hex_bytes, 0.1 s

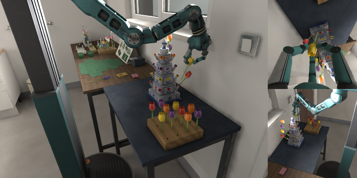R 273 306 872, -13 91 39, -87 -29 39, 25, tips 0 -20 152, 19 11 153, -18 10 152. Base. Camera 608, -3 46 89, 100 7 0

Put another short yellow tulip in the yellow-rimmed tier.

6F98148717A77FA7D1EE3800800800800800800800800800800800800
